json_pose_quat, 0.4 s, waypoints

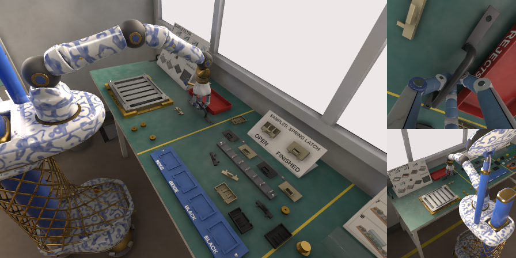R 673 -102 30, 1 0 -100, 100 0 1, 0, tips 0 -8 146, 6 3 146, -5 3 146. Base. Camera 119 -843 677, 44 62 -66, 85 -53 6
{"arm": {"position": [0.673, -0.102, 0.030], "rotation": [0.006, 0.706, 0.709, 0.003], "gripper": 0.000, "thumb": [0.000, -0.008, 0.146], "index": [0.006, 0.003, 0.146], "middle": [-0.005, 0.003, 0.146]}, "base": [0.000, 0.000, 0.000]}

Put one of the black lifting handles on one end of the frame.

{"arm": {"position": [0.660, -0.093, 0.074], "rotation": [0.006, 0.671, 0.742, 0.003], "thumb": [0.000, 0.002, 0.141], "index": [-0.007, -0.004, 0.138], "middle": [0.009, -0.005, 0.137]}}
